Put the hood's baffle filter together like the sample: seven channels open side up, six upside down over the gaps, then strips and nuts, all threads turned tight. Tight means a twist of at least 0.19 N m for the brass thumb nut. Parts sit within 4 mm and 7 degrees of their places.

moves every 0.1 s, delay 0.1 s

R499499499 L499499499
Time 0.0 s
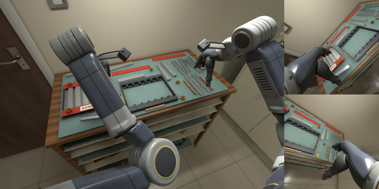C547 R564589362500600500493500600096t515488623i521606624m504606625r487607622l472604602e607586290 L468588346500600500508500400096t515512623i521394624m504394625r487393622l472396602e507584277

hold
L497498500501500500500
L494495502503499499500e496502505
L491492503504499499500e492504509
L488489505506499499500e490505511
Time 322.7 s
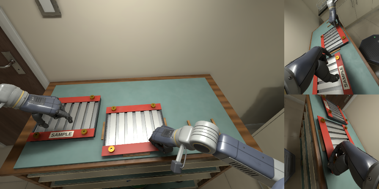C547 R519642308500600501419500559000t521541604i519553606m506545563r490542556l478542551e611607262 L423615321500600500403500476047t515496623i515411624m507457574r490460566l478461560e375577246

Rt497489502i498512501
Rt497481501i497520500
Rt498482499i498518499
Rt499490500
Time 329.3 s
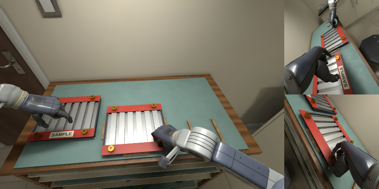C547 R521642310500600500444500583008t514531606i519563608m506545563r490543555l478542550e606613259 L423614321500600500403500476047t515496623i515411624m507457574r490460566l478461560e375577246

R500499499500514500500t510518490i502484490
R501499499500506500500
hold
hold
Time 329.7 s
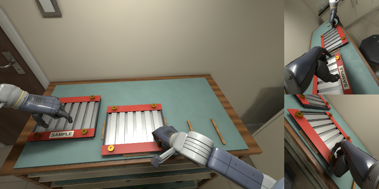C547 R521642310500600500457500590007t513531606i521562607m506545563r490543555l478542550e602618258 L423614321500600500403500476047t515496623i515411624m507457574r490460566l478461560e375577246

hold
hold
R500498500t512518490i500483490
hold
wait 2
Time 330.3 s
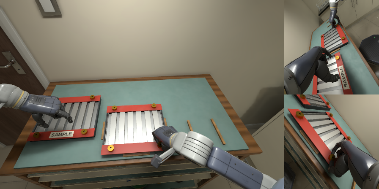C547 R521642310500600500457500590008t514531606i520563608m506545563r490543555l478542550e601618259 L423614321500600500403500476047t515496623i515411624m507457574r490460566l478461560e375577246

Ri502486492
hold
Rt503510496i501493496
Rt499500500i501500500
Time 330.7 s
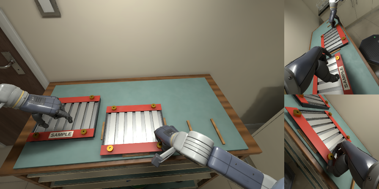C547 R522642310501600500458500591006t520531606i518560607m506545563r490543555l478542550e601618258 L422614321500600500403500476047t515496623i515411624m507457574r490460566l478461560e374577246

Rt500498500i500501500
Rt501496501i500502500
Rt502496500i500503499
Rt500493499i499509500m500499503r500499502l500499501
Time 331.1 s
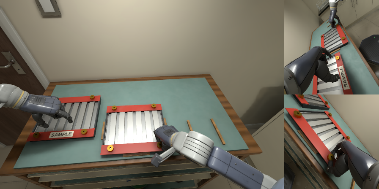C547 R521642310500600501458500591011t517528607i518563608m506545563r490543555l478542550e601618258 L423614321500600500403500476047t515496623i515411624m507457574r490460566l478461560e374577246

Rt499488499i498513500m500499506r500498506l501498505
Rt497489499m500500506r500499504l500498504
Rt498496500m500500506r500497504l501498505
Rm500499505r500499505l500500503
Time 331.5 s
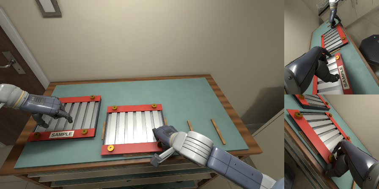C547 R521642310500600501458500591028t517517607i516575607m506544568r490541560l478540554e601618259 L423615321500600500403500476047t515496623i515411624m507457574r490460566l478461560e375577246

R501499499m500499504l500501503
R501498498t500501500r500501503l500500502
R500496498r500500502l501499502
R501493499
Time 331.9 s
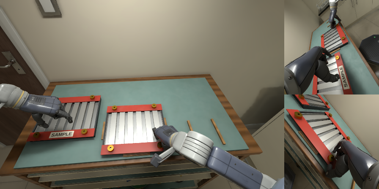C547 R521641310500600500458500591028t516517607i516577607m506543574r490540565l478540558e601618259 L423615321500600500403500476047t515496623i515411624m507457574r490460566l478461560e375577246

R501489499
R500485499
R500484499
R501486499
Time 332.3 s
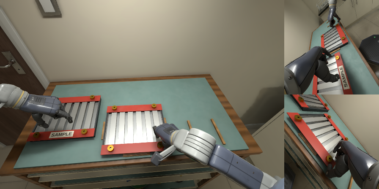C547 R521637310500600501458500591027t516517607i516577607m506543574r490540566l479539559e599619261 L423614321500600500403500476047t515496623i515411624m507457574r490460566l478461560e375577246

R501490499
hold
hold
hold
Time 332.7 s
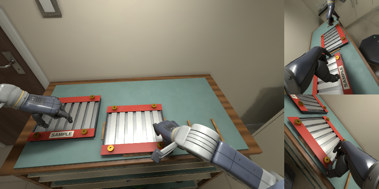C547 R521632310500600500458500591027t516517607i516577607m506543574r490540566l479539559e598619264 L423615321500600500403500476047t515496623i515411624m507457574r490460566l478461560e375577246

hold
hold
hold
R501500500
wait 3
R500495499t500501500i500499500
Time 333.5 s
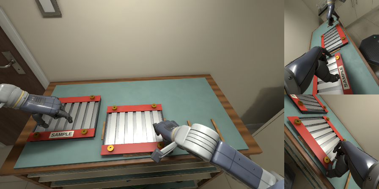C547 R521633310500600500458500591027t516517607i516577607m506543574r490540566l479539559e598619264 L423614321500600500403500476047t515496623i515411624m507457574r490460566l478461560e375577246

R500491499t501506499i501495499m500500499r500500499l500500499
R501490499t501504499i500497500m500500501r499500500l500500501
R501492500500499500500t501505499i501496499m499500500l501500500
R500496507500495500500t501510497i502490497m500500497r500500498l500501498
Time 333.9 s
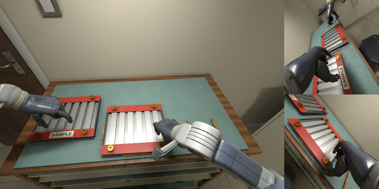C547 R521630310500600500458500591022t516521606i517573607m506543574r490540566l479539559e597619266 L423614321500600500403500476047t515496623i515411624m507457574r490460566l478461560e375577246

R499499516500489500500t500499500i500498500m500501500r501500500l500500499
R498500529500481500500t500504499i500495499m500500499r500500498l500500499e512484514
R498500540500474500500t500495502i499505502m500500502r500500501l500500501
R497500549500468500500l500500501
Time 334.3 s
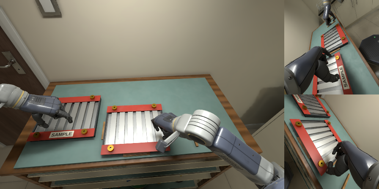C546 R520629318501600500443500582015t517525605i517568606m506544573r490540565l479539558e599615271 L423614321500600500403500476047t515496623i515411624m507457574r490460566l478461560e375577246

R496500556500464501500
R496499557500463501500r500500501
R496499555500465501500
R496502549501469501500
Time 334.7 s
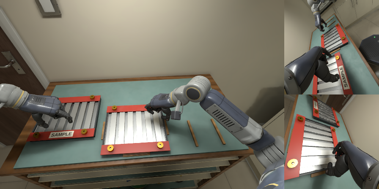C547 R519629341501600499410501543020t517522607i517572607m506544574r490540566l478539559e600603287 L423614321500600500403500476047t515496623i515411624m507457574r490460566l478461560e375577246

R497506541501473501500
R498509528501481501500
R499511517501488501500
R501511507501494500500
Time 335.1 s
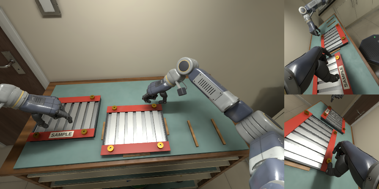C547 R517631359500600499400500505020t517522607i517572607m506544574r490540566l478539559e589595301 L423614321500600500403500476047t515496623i515411624m507457574r490460566l478461560e375577246

R502511501
R501513499
R501515499e499503499
R501513499
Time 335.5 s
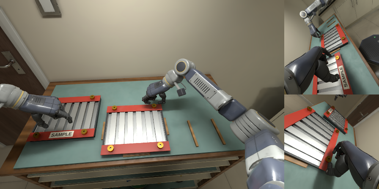C547 R517636361500600500400500499020t517522607i517572607m506544574r490540566l478539559e587596302 L423614321500600500403500476047t515496623i515411624m507457574r490460566l478461560e375577246

R501509500
R501506499
R501503499
R501502499
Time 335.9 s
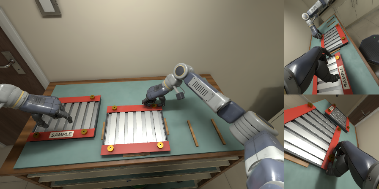C547 R517641361500600500400500500020t517522607i517572607m506544574r490540566l478539559e586598302 L423614321500600500403500476047t515496623i515411624m507457574r490460566l478461560e375577246

hold
hold
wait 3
R500498498
hold
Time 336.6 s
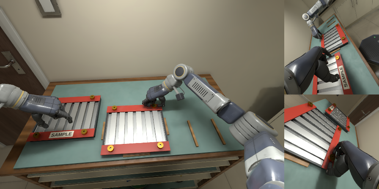C547 R517642361500600500400500500020t517522607i517572607m506544574r490540566l478539559e586598301 L423614321500600500403500476047t515496623i515411624m507457574r490460566l478461560e375577246

hold
hold
R502500498t500505500i500495501
hold
Ri500495500
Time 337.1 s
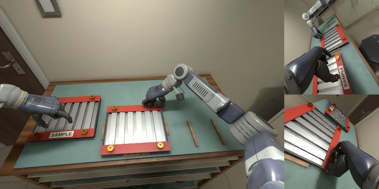C547 R517642361500600500400500500019t517523607i517571608m506544574r490540566l478539559e587598301 L423614321500600500403500476047t515496623i515411624m507457574r490460566l478461560e375577246

Ri501494500
Ri501494500
Rt500502500i500500499
Rt501503500i500501499
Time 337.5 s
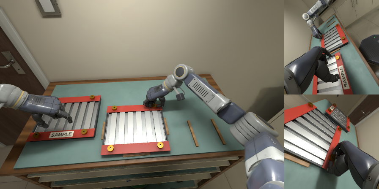C547 R517642361500600500400500500012t517527607i518565609m506544574r490540566l478539559e587598301 L423614321500600500403500476047t515496623i515411624m507457574r490460566l478461560e375577246

R502499499500502500500t501503499i501494498
R501499498500513500500t501509496i502487495m500500497r500500497l501500498
R501499498500525500500i502486494
R502499498500531501500t501510495m500500497r500500497l501500497
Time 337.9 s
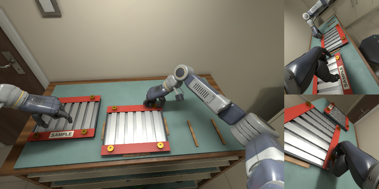C547 R517642361500600500400500508010t517529606i518563608m506544573r490540565l479539559e588599300 L423614321500600500403500476047t515496623i515411624m507457574r490460566l478461560e375577246

R502499499500530501500t503512494i503486493m500500497r500500497e512508485
R502499499500519500500t504514494i503485492m500500497r500500497l501500498
Rt505515492i503483490m500500497r500500497l500500498
R501499498t506517491i503482489m500500497r500500497l500500498
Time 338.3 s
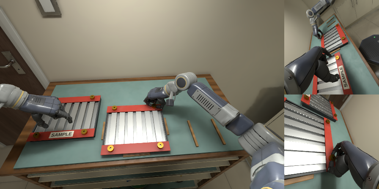C547 R518642361500600500411500545009t514530606i519563608m506544569r490540561l479539556e592603294 L423614321500600500403500476047t515496623i515411624m507457574r490460566l478461560e375577246

R501499498m500500497l500500498
R501499498501502500500m500500497r500501498l500501498
R502499499501511500500m500500497
R502499499500519500500
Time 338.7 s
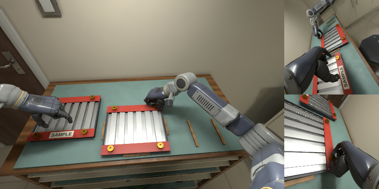C547 R518642360500600500411500546009t513530607i518563608m506544565r490540558l479540553e593603293 L423614321500600500403500476047t515496623i515411624m507457574r490460566l478461560e375577246

R502499499500515500500m500501499r499501499l500501499
hold
hold
Rt510517491i504482490r500501499l500501499
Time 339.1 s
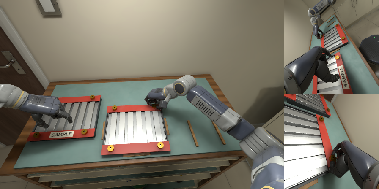C547 R517642360500600500421500561009t511530606i518563608m506544563r490541557l478541552e593605292 L423614321500600500403500476047t515496623i515411624m507457574r490460566l478461560e375577246

R502499500500503500500
R502499499500512500500
R502499499500520500500e500503497
R502499499500515500500
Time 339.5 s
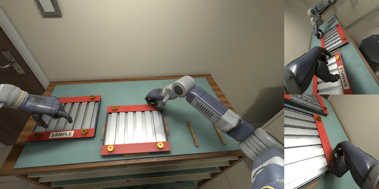C547 R517642360500600500428500569009t511530607i518563608m506545563r490542556l478542551e593605291 L423614321500600500403500476047t515496623i515411624m507457574r490460566l478461560e375577246

hold
Rt511517490r500501499
hold
Rt509514493i503486493r500501500
Rt503505498i500495498r500500501
Rt499499500i499501500
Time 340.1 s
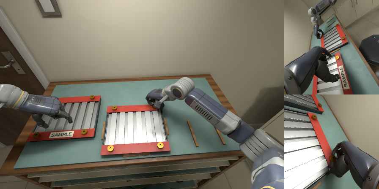C547 R517642360500600500433500574009t512530607i518563608m506545563r490543556l478542551e593606291 L423615321500600500403500476047t515496623i515411624m507457574r490460566l478461560e375577246

Rt499497500i499502500r500499500
Rt499496501i499503500
R501500499500501500500t499495500i499504500
Rt501490500i498512499m500499505r500498503l500498504
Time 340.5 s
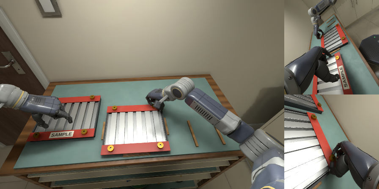C547 R518642360500600500434500575013t511527607i517566609m506545563r490542556l478542551e593606291 L423614321500600500403500476047t515496623i515411624m507457574r490460566l478461560e375577246

Rt504491500i499510499m500498507r500499506l500499503
Rt504495499m500499507r500499505l501498505
Rm500500506l500500503
Rt502500500r500500502l500500503
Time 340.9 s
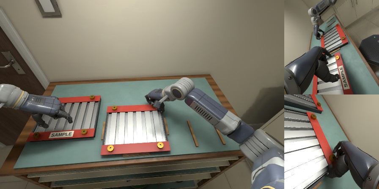C547 R518642360500600500435500576027t514517607i516577608m506543570r490540561l478540554e593606290 L423615321500600500403500476047t515496623i515411624m507457574r490460566l478461560e375577246

R500498499t502500500r500500502l500500502
R500497499m500500501r500500502
R501494499r500500502l501500501
R501490499r500500502l501500501
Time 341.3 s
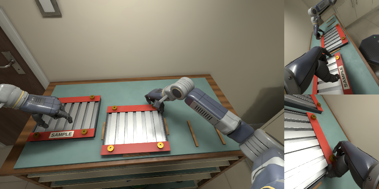C547 R518641360500600500435500576028t516517607i516577608m506543574r490540564l478540558e593606291 L423615321500600500403500476047t515496623i515411624m507457574r490460566l478461560e375577246

R501486499
R500484499l500499501
R501485499
R501488499
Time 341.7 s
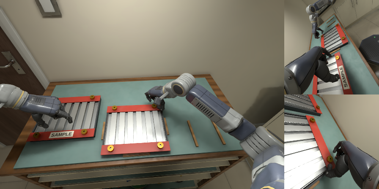C547 R518636360500600500435500576027t516517607i516577608m506543574r490540566l479540559e594604292 L423615321500600500403500476047t515496623i515411624m507457574r490460566l478461560e375577246

R500493499
R500497499
hold
R501499499
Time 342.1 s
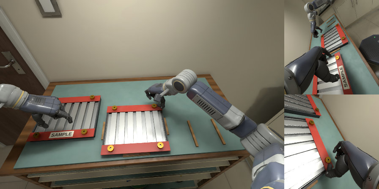C547 R518633360500600500435500576027t516517607i516577608m506543574r490540566l478539559e594602293 L423615321500600500403500476047t515496623i515411624m507457574r490460566l478461560e375577246

R501498499t501504500i501496500
R501494499t500503499i500497499
R500491499t500509498i501491497m500500498r500500498l500500498
R500491499t499500500i500498500m500501500r500500501l501500500
R499492499t501505499i501493499m500500499r500500499l501500499
